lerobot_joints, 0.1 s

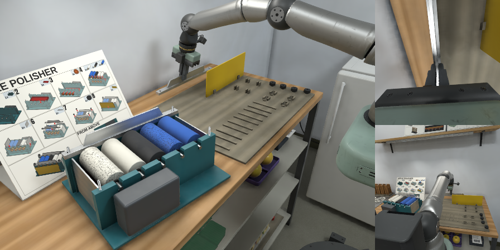R joints 2 72 2 38 -3 59 92, 807 -14 902, 19 0 -98, -98 4 -19, 5. Torso joints 574. Base. Camera 41 946 1408, 52 -68 -52, -79 -61 0
{"j1.pos": 1.8, "j2.pos": 71.8, "j3.pos": 2.4, "j4.pos": 37.8, "j5.pos": -2.7, "j6.pos": 59.5, "j7.pos": 92.0, "grip.pos": 4, "t1.pos": 573.7, "forward.pos": 0.0, "left.pos": 0.0, "turn_left.pos": 0.0}

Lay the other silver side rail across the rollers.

{"j1.pos": 0.2, "j2.pos": 64.4, "j3.pos": 3.3, "j4.pos": 45.4, "j5.pos": -3.9, "j6.pos": 60.0, "j7.pos": 94.8, "grip.pos": 0, "t1.pos": 573.5, "forward.pos": 0.0, "left.pos": 0.3, "turn_left.pos": 0.0}
